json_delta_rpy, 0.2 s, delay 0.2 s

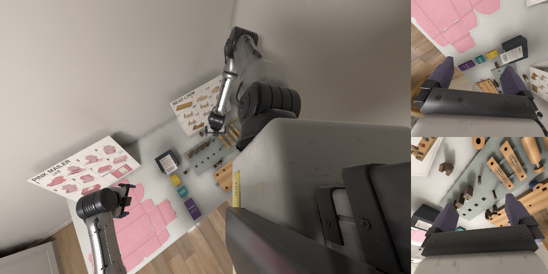R 127 -396 177, 0 0 -100, -100 -6 0, 94. L 497 4 328, 0 0 -100, 0 -100 0, 94. Base. Head -86 69. Camera 164 -56 973, 2 -36 -93, -100 -7 0

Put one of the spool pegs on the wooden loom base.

{"right": {"position": {"x": -1.4, "y": -0.1, "z": -19.0}, "grip": 0.57}}
